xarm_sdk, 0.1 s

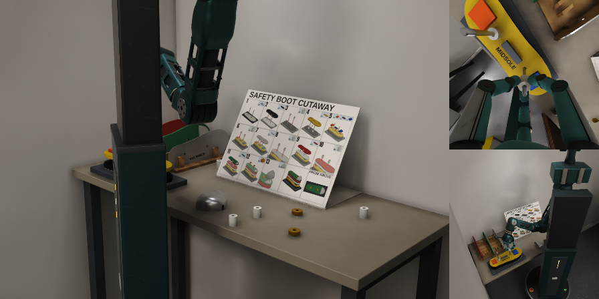R -67 395 215, 0 0 -100, 82 -57 0, 17, tips 0 -16 152, 14 8 153, -15 8 153. Base. Camera -245 -1390 662, 23 94 -27, 97 -24 0
arm.set_servo_cartesian([-67.2, 395.3, 214.9, 180.0, -0.1, 55.1])
arm.set_gripper_position(96)
arm.move_thumb(0.0, -16.5, 152.2)
arm.move_index(14.2, 8.2, 152.6)
arm.move_middle(-14.7, 8.5, 152.8)
base.move(0.0, 0.0, 0.0)

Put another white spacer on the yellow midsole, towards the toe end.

arm.set_servo_cartesian([-67.2, 395.5, 185.8, 180.1, -0.1, 54.9])
arm.set_gripper_position(9)
arm.move_thumb(0.0, -11.1, 150.0)
arm.move_index(7.2, 4.2, 148.6)
arm.move_middle(-8.5, 4.4, 149.6)
